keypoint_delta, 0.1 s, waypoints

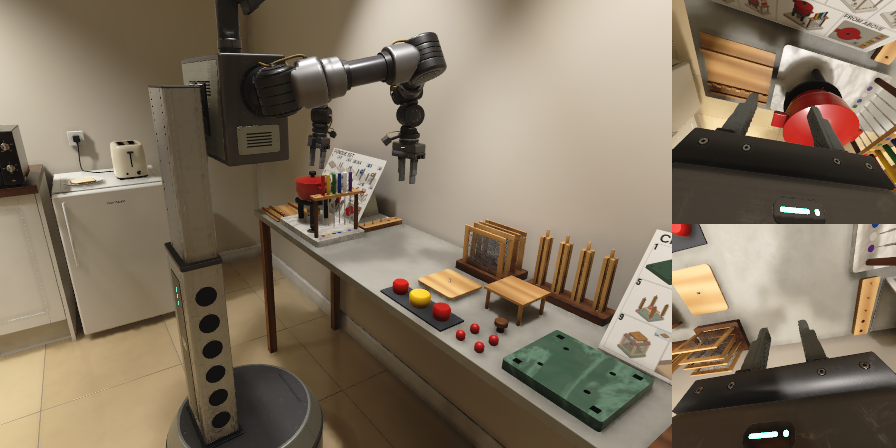R 238 315 1346, 1 100 0, -57 1 82, 40. L -85 347 1752, -11 99 -8, 55 0 -83, 69. Base. Camera 587, 0 33 94, 100 0 0

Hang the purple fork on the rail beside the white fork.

R500499499500501503501500503 L417519571526502518526502518 B500500500
